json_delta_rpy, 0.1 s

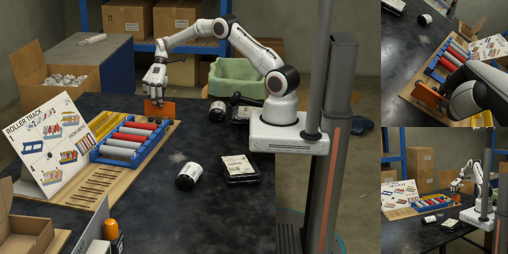R 640 -238 101, 0 1 -100, 17 98 1, 1, tips 21 55 176, 34 77 178, 9 77 177, -14 57 86, -30 57 78. Base. Camera 206 1901 977, 12 -90 -42, -99 -13 0

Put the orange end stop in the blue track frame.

{"arm": {"position": {"x": 1.6, "y": 5.4, "z": 13.0}, "grip": 0.00}}
